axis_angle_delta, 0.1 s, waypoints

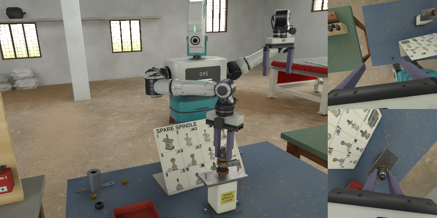R 588 -147 233, 0 0 -100, 89 46 0, 36. L 342 300 478, 0 0 -100, 0 -100 0, 128. Base. Camera 1352 -633 689, -91 31 -29, 33 94 -4

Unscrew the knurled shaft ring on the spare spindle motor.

right position: 0.0 0.0 0.0; rotation: 0.00 -0.01 1.00 54.5; gripper: 2.7
left position: 0.0 -0.1 -0.1
base: 0.0 0.0 0.0
